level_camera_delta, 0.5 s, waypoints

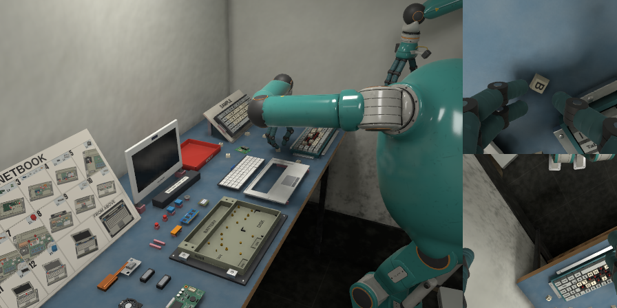R 606 447 1388, 0 100 0, -81 0 -58, 126, tips 0 -75 146, 12 74 147, -12 74 147. L 174 675 1372, -1 100 -1, 87 1 49, 23, tips 0 21 146, 12 -19 147, -12 -19 146. Base. Camera 710, -1 46 89, 100 2 0

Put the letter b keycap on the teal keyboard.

R500500500 L500516499500501500488t500493500i500508500m500505500 B500500500
